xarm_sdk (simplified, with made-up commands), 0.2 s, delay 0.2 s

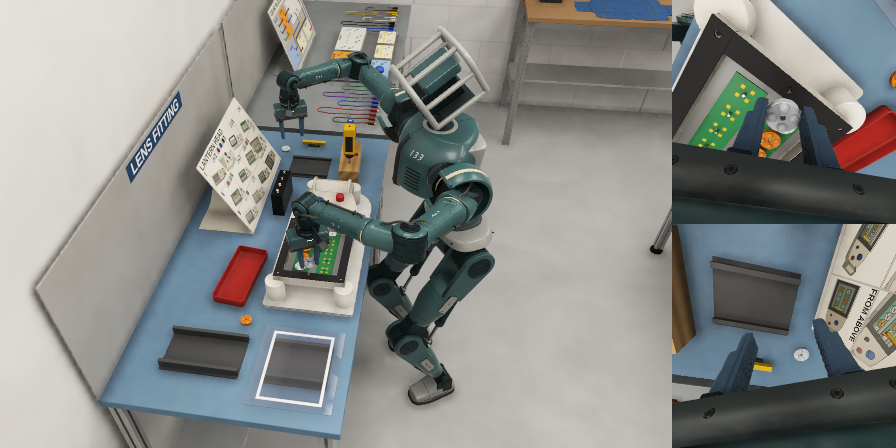R 398 -423 167, 0 0 -100, 100 -1 0, 57. L 481 193 149, 1 0 -100, 100 3 1, 32. Base. Camera 684 1334 1364, -18 -71 -68, -97 26 -2
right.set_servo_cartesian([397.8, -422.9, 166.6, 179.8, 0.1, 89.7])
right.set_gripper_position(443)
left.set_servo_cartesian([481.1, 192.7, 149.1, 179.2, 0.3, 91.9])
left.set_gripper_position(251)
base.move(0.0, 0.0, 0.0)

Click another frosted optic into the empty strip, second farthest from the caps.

right.set_servo_cartesian([397.6, -423.1, 166.2, 179.8, 0.1, 89.7])
left.set_servo_cartesian([417.0, 143.4, 120.7, 179.5, 0.1, 102.2])
left.set_gripper_position(1)
base.move(0.1, 0.2, 0.0)
